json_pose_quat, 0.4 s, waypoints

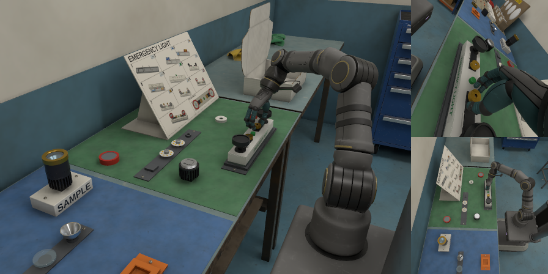R 368 -268 844, 0 -1 -100, 46 89 -1, 29, tips 13 19 104, 20 61 105, 6 60 105. Base. Camera 59 757 1357, 38 -80 -47, -90 -44 1
{"arm": {"position": [0.368, -0.268, 0.844], "rotation": [0.002, 0.238, 0.971, -0.004], "gripper": 0.029, "thumb": [0.013, 0.019, 0.104], "index": [0.020, 0.061, 0.105], "middle": [0.006, 0.060, 0.105]}, "base": [0.000, 0.000, 0.000]}

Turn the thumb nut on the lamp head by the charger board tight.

{"arm": {"position": [0.368, -0.269, 0.844], "rotation": [-0.001, -0.057, 0.998, 0.000], "gripper": 0.007, "thumb": [0.013, 0.029, 0.102], "index": [0.020, 0.057, 0.105], "middle": [0.006, 0.056, 0.105]}}
